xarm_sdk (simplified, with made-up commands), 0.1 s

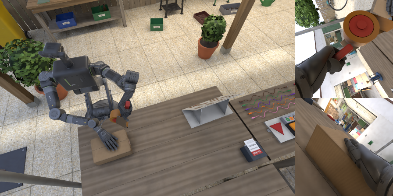R 604 218 46, 36 24 -90, 76 48 43, 31, tips 54 105 74, 27 145 95, 4 156 99, -18 146 94, -40 125 83. L 655 430 525, 85 27 -44, -28 96 5, 0, tips 22 -67 104, 22 -70 127, 5 -29 84, -9 -26 75, -19 -28 81. Base. Camera 1033 483 1281, -53 7 -84, 20 98 -5
right.set_servo_cartesian([603.7, 217.6, 45.8, 154.4, -0.6, 122.3])
right.set_gripper_position(273)
right.move_thumb(53.9, 104.6, 74.1)
right.move_index(26.9, 145.2, 94.6)
right.move_middle(4.4, 155.7, 99.2)
right.move_ring(-18.1, 145.9, 93.5)
right.move_little(-40.1, 124.6, 83.4)
left.set_servo_cartesian([654.6, 430.4, 524.8, 173.8, 63.5, -169.5])
left.set_gripper_position(0)
left.move_thumb(21.8, -66.9, 104.3)
left.move_index(21.8, -70.2, 127.0)
left.move_middle(5.0, -29.4, 84.3)
left.move_ring(-8.5, -26.3, 75.3)
left.move_little(-18.7, -27.5, 81.2)
base.move(0.0, 0.0, 0.0)

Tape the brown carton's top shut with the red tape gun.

right.set_servo_cartesian([602.7, 216.1, 37.4, 156.0, -0.1, 122.2])
right.set_gripper_position(264)
right.move_thumb(57.1, 102.2, 76.1)
right.move_index(26.5, 141.9, 98.7)
right.move_middle(4.7, 151.2, 103.7)
right.move_ring(-18.5, 145.3, 94.1)
right.move_little(-40.6, 124.8, 83.7)
left.set_servo_cartesian([655.2, 426.8, 520.6, 174.8, 63.1, -167.8])
left.move_thumb(21.7, -82.8, 88.5)
left.move_index(20.9, -56.4, 124.8)
left.move_middle(6.0, -25.6, 76.8)
left.move_ring(-8.7, -25.0, 73.5)
left.move_little(-15.5, -26.9, 80.3)
base.move(0.0, 0.1, 0.0)
